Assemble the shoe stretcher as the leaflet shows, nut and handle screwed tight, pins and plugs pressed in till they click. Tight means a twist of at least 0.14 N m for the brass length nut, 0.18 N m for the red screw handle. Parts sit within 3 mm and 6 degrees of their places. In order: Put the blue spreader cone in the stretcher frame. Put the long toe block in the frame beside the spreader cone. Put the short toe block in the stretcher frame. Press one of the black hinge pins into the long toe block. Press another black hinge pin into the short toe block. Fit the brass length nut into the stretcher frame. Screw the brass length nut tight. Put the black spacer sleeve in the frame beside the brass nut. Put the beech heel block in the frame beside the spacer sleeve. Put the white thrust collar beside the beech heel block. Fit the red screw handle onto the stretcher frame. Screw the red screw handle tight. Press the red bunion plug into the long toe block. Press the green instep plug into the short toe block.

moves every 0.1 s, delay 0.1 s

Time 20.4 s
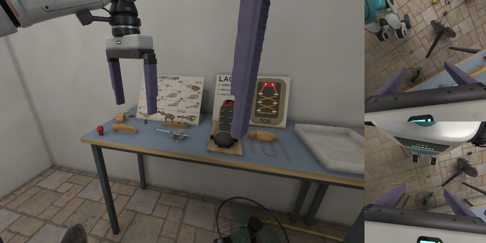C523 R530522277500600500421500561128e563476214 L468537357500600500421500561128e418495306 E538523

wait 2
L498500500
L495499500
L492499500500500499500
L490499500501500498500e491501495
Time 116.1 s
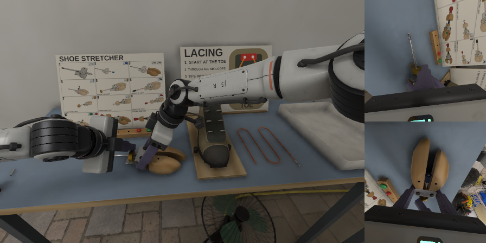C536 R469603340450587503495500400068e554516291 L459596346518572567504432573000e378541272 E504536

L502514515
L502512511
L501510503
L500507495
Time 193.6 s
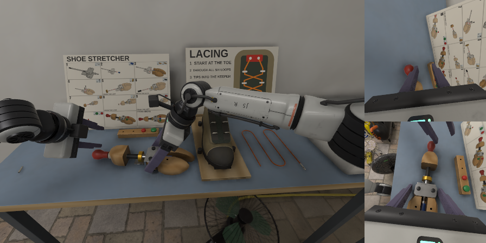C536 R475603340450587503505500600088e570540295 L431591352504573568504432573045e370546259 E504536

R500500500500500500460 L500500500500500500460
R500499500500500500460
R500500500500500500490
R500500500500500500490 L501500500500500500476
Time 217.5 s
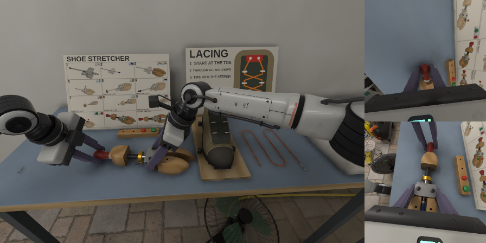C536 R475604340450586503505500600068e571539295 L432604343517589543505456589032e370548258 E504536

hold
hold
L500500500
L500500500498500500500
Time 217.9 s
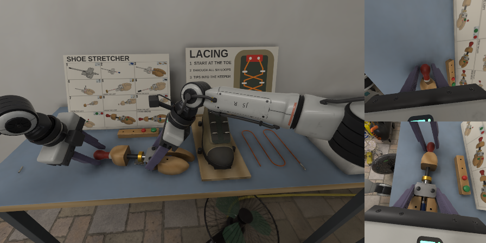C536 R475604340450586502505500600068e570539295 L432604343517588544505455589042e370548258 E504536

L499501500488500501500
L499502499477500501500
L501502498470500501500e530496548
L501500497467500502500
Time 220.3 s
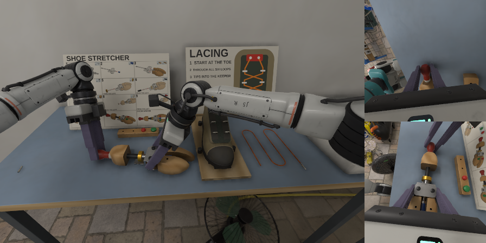C536 R475603340450586502505500600068e570539295 L431604341513590459505541591032e406545296 E504536

L500502502519500499500
L499502502525500498500e451500466
L499501503528500498500
L499501503531500497500
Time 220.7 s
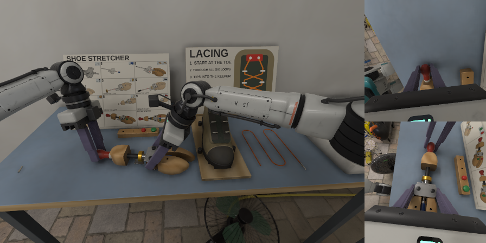C536 R475603340450587503505499600068e570539295 L431604342513598483505517598032e391546286 E504536

L499501503533500497500
L499500503531500498500
L499499502526500498500
L500499502518501498500
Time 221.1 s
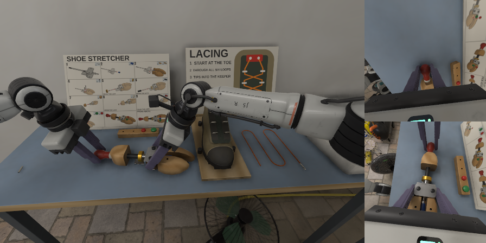C536 R475603340450586503505499600068e570539295 L432604343516594529505470595032e374547265 E504536

L500499501509501499500
hold
hold
hold
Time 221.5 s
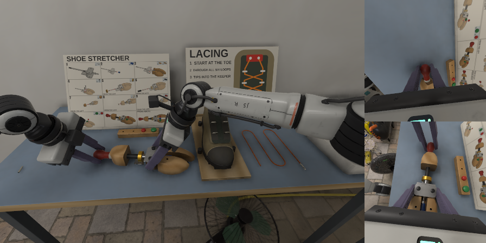C536 R475603340450586503505499600068e571539295 L432604343518589543505456590032e370547258 E504536

hold
L500499500
L500498500
hold
hold
L500498500502500500510
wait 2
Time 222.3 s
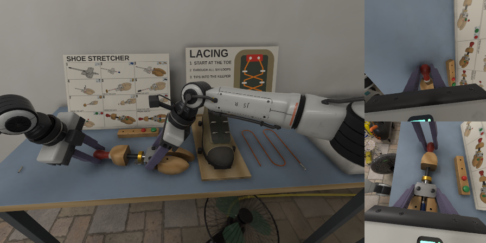C536 R475603340449586503505499600068e571539295 L432604343517589543504456590032e370547258 E504536

hold
hold
L500501500
L500502500495500500500
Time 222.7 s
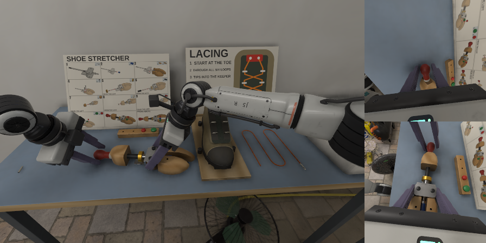C536 R475603340450586502505500600068e570539295 L432603343517588544505455589042e370547257 E504536

L500502499484500501500
L500502499474500502500e523497541
L500501498468500502500
L500500497467500502500
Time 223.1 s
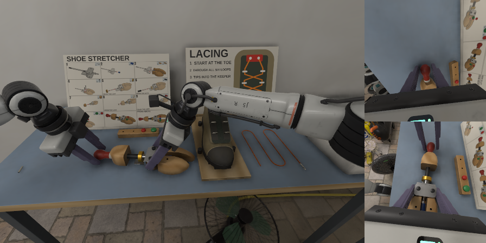C536 R475603340450586503506500600068e570539295 L431604343516596524505475597042e375547267 E504536

L501500496469501502500
L500500497472500502500
L500499498476500503500
L500499498480500502500
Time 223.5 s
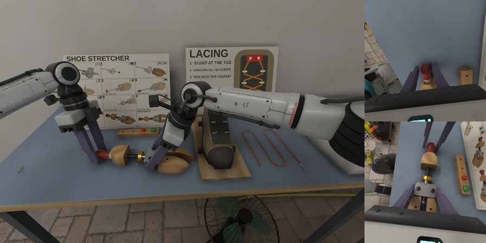C536 R475603340450586503506500600068e570539295 L432604342515596477506523597042e394546288 E504536

L499500499489500502500
hold
hold
hold
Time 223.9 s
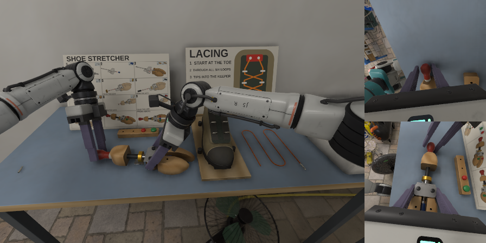C536 R475603340450586503505500600068e570539295 L432604341513590459506541591042e407546296 E504536

L500500500500499500500
L500500500
L500500500500500500460
L500500500500500500460
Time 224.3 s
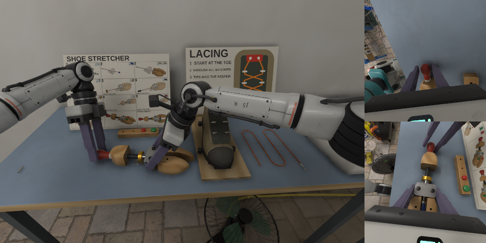C536 R475603340450586502505500600068e570539295 L432604341513590459505541591042e406546296 E504536

L500500500500500500460
L500500500500500500467
hold
hold
L499500501505500500500
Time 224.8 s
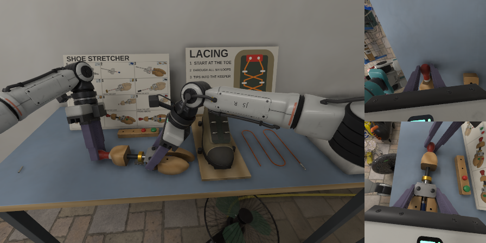C536 R475603340450586502505500600068e570539295 L432604341513590459505541591032e406546296 E504536

L499501502514500499500
L500501503523500499500e452499470
L499501503528500498500
L499500502529500497500
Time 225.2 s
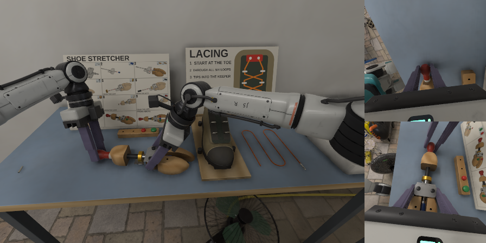C536 R475603340450587503505499600068e571539295 L432604342513596476505524597033e395546289 E504536

L500499502527500498500
L500499502523500498500
L500498502515501498500
hold
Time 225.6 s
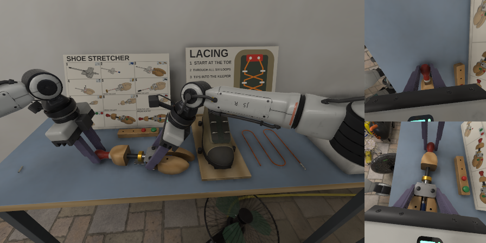C536 R475603340450586503505499600068e571539295 L432604342515598514505485599032e378547272 E504536

hold
hold
R501500500499501499516 L500499501502500500511
hold
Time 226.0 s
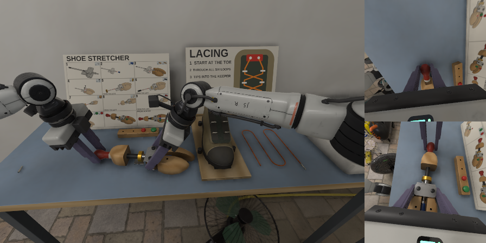C536 R475603340450586503505499600068e571539295 L432604342516597517505482598032e377547270 E504536

hold
hold
hold
R499500499499500500500
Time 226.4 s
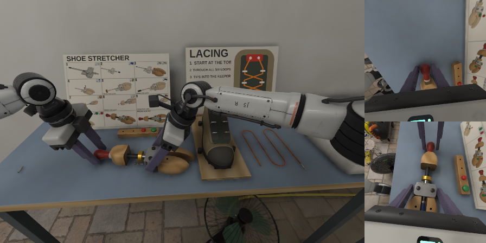C536 R475603340450587503506499600084e571538295 L432604343516597518505481598043e377547270 E504536

R500499500 L500500499
R500487500 L499489498
R501472500 L497476496
R505463498501500499500 L493468500499498501500
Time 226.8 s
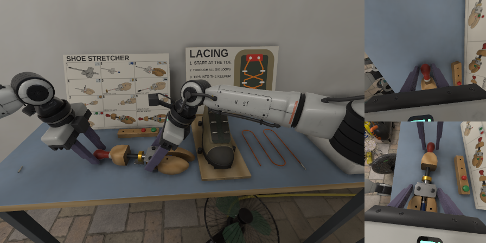C536 R475601340450587503506500600084e570537295 L431602342516597519505480598043e377546269 E504536

R511461496501500497500 L489468507496495503500e507485512
R520459493502500495500 L483474520492491505500
R530457491503501493500 L475480532489486507500
R537460489503501492500 L476485533488485508500
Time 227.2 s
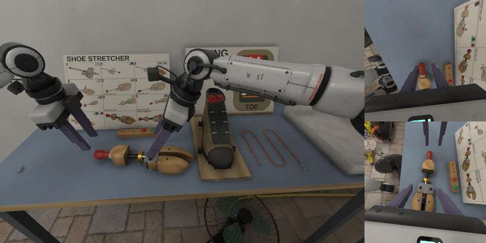C536 R480584338454589505506498600084e574527293 L426589346511598514498486599043e380541275 E504536

R541464487503501492500 L480488527490487507500
R547474484503501491500 L487492517494491505500
R553486482503501491500 L493497507
R558495480503501491500
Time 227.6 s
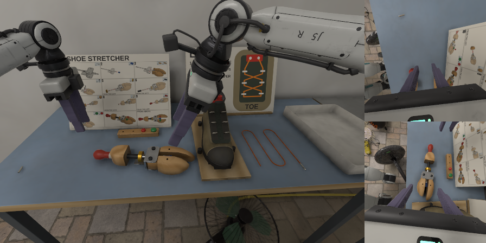C536 R498568333465593511507491599084e586515286 L418583357501600500480501598043e395535288 E504536

R561500480503501491500e541492473 L500500501
R561501480503501491500e540495471
R561501479503501491500e537498470
R561501479503501490500e536501468
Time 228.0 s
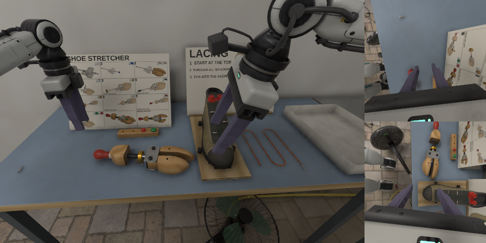C536 R524567324477596518508484598084e604512275 L417583358500600500480500598043e395535289 E504536

R561502479503501490500e534504466
R562502480503501491500e532507464
R562501480502501491500
R561502480502501490500
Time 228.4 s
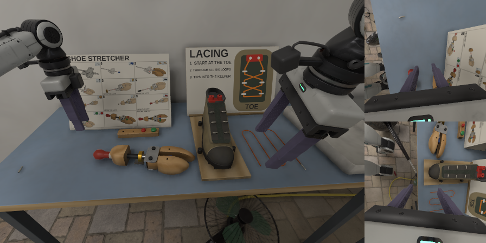C536 R551567315490597524507477597084e620514259 L417583358500600500480500598043e395535289 E504536

R561503479503501490500
R560508480503501491500
R557514481502501491500
R549517483502501491500
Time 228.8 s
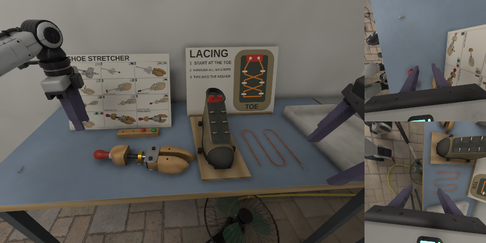C536 R578568307503596529505470595084e633523241 L417583358500600500480500598043e395535289 E504536

R539515486502501493500
R524510491500501496500
R510505497499501498500
hold
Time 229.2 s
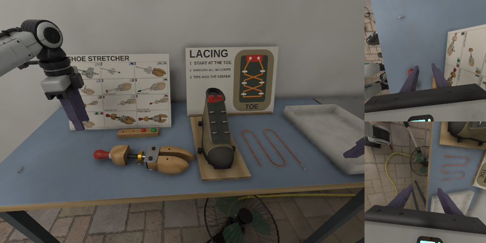C536 R594574301512594532503467594084e637532229 L417583358500600500480500598043e395535289 E504536

hold
hold
B500500494
B500500481
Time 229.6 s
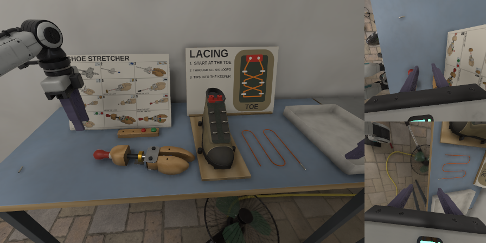C536 R595575301513594532503468595084e637532229 L417583358500600500480500598043e395535289 E504536

R501500499 L501500500 B500500463
B500500449
L502500501 B500500441
B500500440
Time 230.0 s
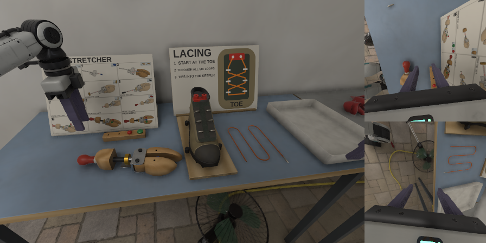C536 R595575301513594531503468595084e637532228 L417583358500600500480500598043e395535289 E504536

R500500500 B500500445
B500500457
B500500473
L498500499
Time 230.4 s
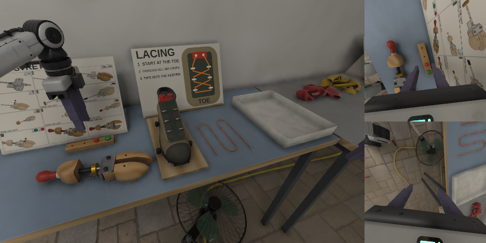C536 R595575301512594532503468595084e637532228 L418583358500600500480500598043e396535289 E504536

R499500501
hold
L500500500
hold
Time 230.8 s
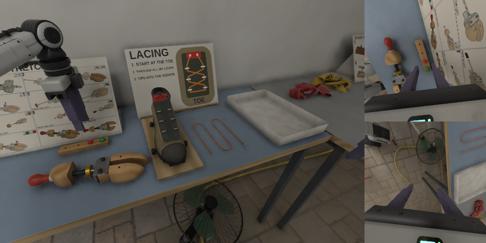C536 R595575301513594532503468595084e637532229 L417583358500600500480500598043e395535289 E504536

hold
L501511500
L501522500
L501525500
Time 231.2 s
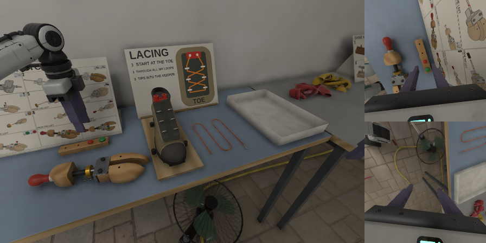C536 R595575301513594531503468595084e637532229 L417586358500600500480500598043e395536289 E504536

L501520500
L501511500
hold
L500500500
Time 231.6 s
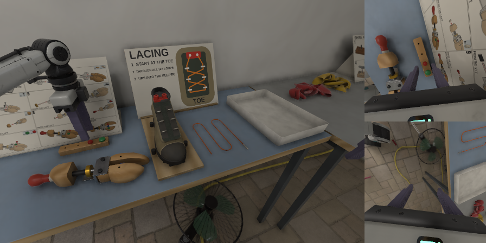C536 R595575301513594531503468595084e637532229 L418593358500600500480500598043e394540288 E504536

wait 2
L499513500500500500489
L499525499
L499523499
L500513500
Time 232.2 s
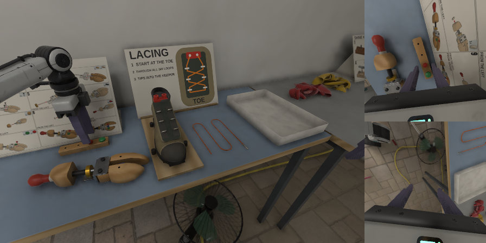C536 R595575301513594531503468595084e637532229 L417599358500600500480500598043e393542287 E504536

L500505500
L500502500
hold
hold
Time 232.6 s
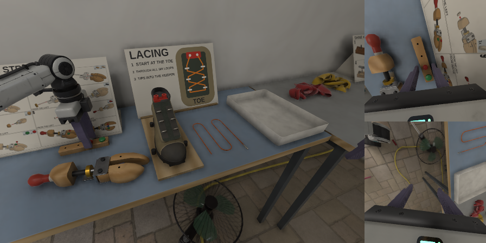C536 R595575301513594531503468595084e637532229 L417602358500600500480500598043e393544287 E504536

hold
hold
hold
L500500500500500500468
hold
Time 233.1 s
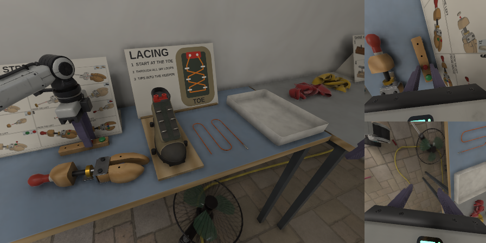C536 R595575301513594531503468595084e637532229 L417603358500600500480500598022e393544287 E504536

hold
hold
L500495500
L500486499
L506481496500502500500
